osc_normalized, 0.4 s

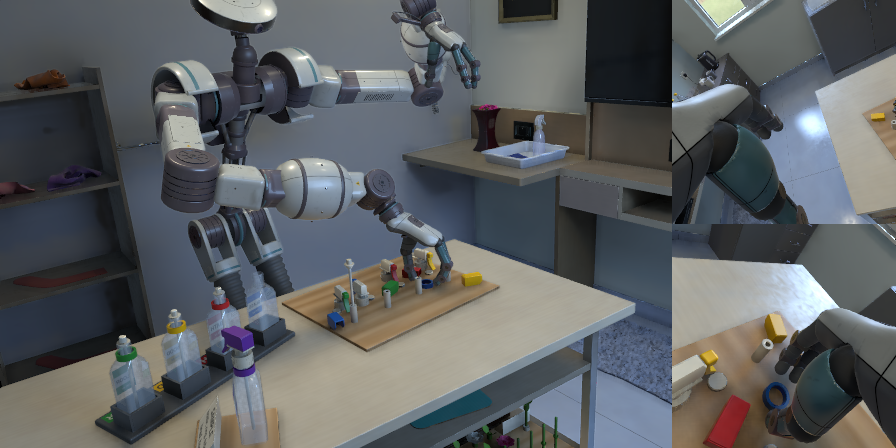R 708 31 38, 0 0 -100, 94 34 0, 46, tips 21 25 153, 34 91 155, 9 91 155. L 544 365 467, 0 0 -100, -100 0 0, 119, tips 21 14 152, 30 -130 154, 6 -130 154. Base. Camera 1637 -1059 656, -72 63 -31, 68 73 -9

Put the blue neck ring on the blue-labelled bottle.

[-0.010, 0.000, -0.063, 0.010, -0.007, -0.001, 0.23, 0.000, 0.000, 0.000, 0.000, 0.000, 0.000, 0.000, 0.000, 0.000, 0.000, 0.000, 0.000, 0.000, 0.000, 0.000, -1.00, 0.000, 0.000, 0.000, 0.000, 0.000, 0.000, 0.000, 0.000, 0.000, 0.000, 0.000, 0.000]
